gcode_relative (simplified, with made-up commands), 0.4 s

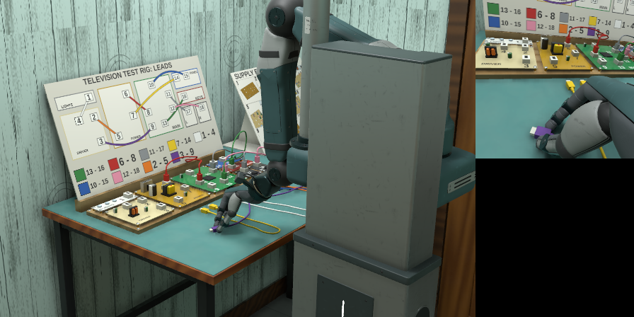R -52 464 15, -48 22 -85, 43 90 0, 3, tips 16 32 125, 16 58 126, 6 43 74. Base. Camera -1112 -671 698, 67 67 -31, 71 -70 0

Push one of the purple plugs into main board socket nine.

G91 G1 X0.0 Y0.1 Z-1.5 A3.3 B6.1 C-4.5 S0.0
M100 (thumb) 0.5 4.3 -0.8
M100 (index) 0.7 -4.1 -1.7
M100 (middle) 0.1 -0.1 -4.3
